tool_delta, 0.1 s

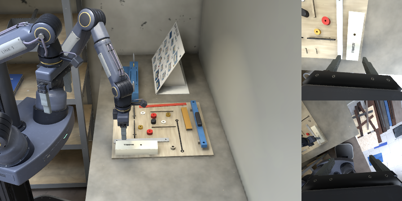R -277 618 917, 0 100 0, -32 0 -95, 110. L -113 1020 1253, 0 100 0, 2 0 -100, 68. Base. Camera 1138, 0 56 83, 100 0 0

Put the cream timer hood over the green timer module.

R500499500 L501505507499500500500 B500500500
